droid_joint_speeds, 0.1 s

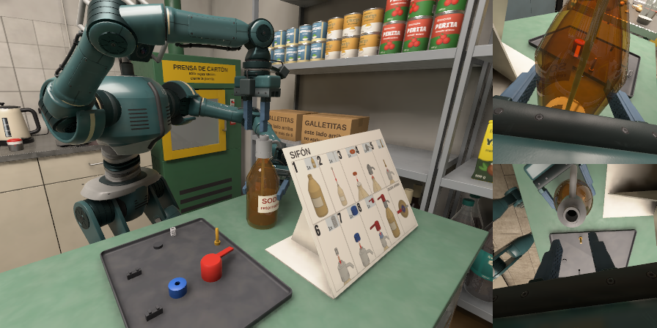R joints 126 7 -118 64 -48 88 152, 521 -38 289, -1 0 -100, 97 -26 -1, 39. L joints 77 32 -101 76 -6 40 -104, 532 -12 98, 4 -97 -25, -100 -4 -1, 92. Torso joints 393. Base. Camera 783 -618 382, -43 86 -29, 89 45 1

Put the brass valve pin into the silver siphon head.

[-0.04, 0.63, -0.11, 0.92, -0.31, -0.42, -0.57, 0.78, -0.01, -0.01, 0.00, -0.01, 0.00, 0.00, 0.00, 0.25, 0.003, 0.000, 0.000, 0.00]
